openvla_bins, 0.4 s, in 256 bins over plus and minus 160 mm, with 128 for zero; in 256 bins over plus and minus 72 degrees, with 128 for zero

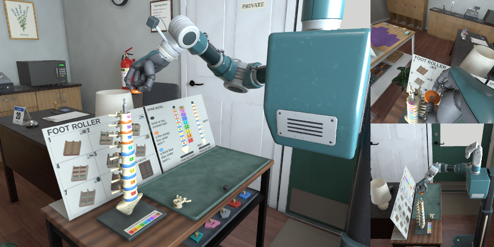R -146 -90 777, -27 96 -9, -78 -16 60, 14, tips 17 27 106, 18 66 108, 6 45 64, -10 43 57, -22 42 52. Base. Camera 522, -1 -96 -27

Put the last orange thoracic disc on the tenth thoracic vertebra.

125 128 125 128 128 128 26 128 127 128 128 128 128 128 128 129 128 127 129 128 128 128 128 128 128
